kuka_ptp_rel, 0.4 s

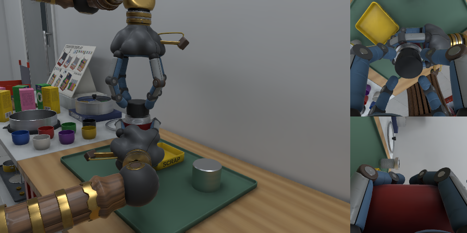R joints 70 18 -82 92 105 -65 -41, 634 0 113, 20 98 0, 68 -14 72, 24, tips 0 -23 171, 17 -1 170, -2 20 171, -16 1 171. L joints 19 86 -90 100 86 -90 -163, 623 -56 228, -1 -1 -100, 44 -90 0, 70, tips 0 44 179, 46 0 179, 0 -46 179, -44 0 179. Torso joints 418. Camera 490 -713 370, 33 91 -27, 94 -33 4

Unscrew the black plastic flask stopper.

R: PTP_REL {A1 0.03, A2 0.00, A3 -0.02, A4 0.05, A5 -0.02, A6 0.00, A7 0.04}
R: GRIP(8.9)
R: SET_middle({middle_x 0.0, middle_y -0.4, middle_z -1.3})
L: PTP_REL {A1 -0.12, A2 -0.11, A3 -1.28, A4 -0.36, A5 -0.20, A6 1.24, A7 -0.33}
L: GRIP(53.6)
L: SET_thumb({thumb_x 0.0, thumb_y -7.5, thumb_z -0.1})
L: SET_index({index_x -5.6, index_y 0.0, index_z 0.0})
L: SET_middle({middle_x 0.0, middle_y 6.0, middle_z 0.0})
L: SET_ring({ring_x 6.7, ring_y 0.0, ring_z 0.0})
